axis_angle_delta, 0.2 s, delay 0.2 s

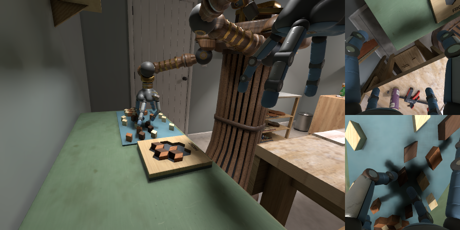R 594 -173 69, 0 0 -100, 71 -71 0, 38, tips 0 -29 179, 144 0 159, 0 29 179, -146 0 158. L 633 528 335, 0 0 -100, 0 -100 0, 195, tips 0 110 179, 110 0 179, 0 -110 179, -110 0 179. Base. Camera 1018 635 377, -58 -76 -30, -80 59 4

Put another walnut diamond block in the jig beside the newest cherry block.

right position: 0.0 0.1 -0.2; rotation: -0.32 0.94 -0.13 0.3; gripper: 3.8; thumb: 0.0 0.0 0.0; index: 0.3 0.0 -0.2; middle: 0.0 0.0 0.0; ring: 0.0 0.0 0.0
left position: 0.0 0.0 0.0; rotation: -0.11 -0.99 -0.02 0.1
base: 0.0 0.0 0.0
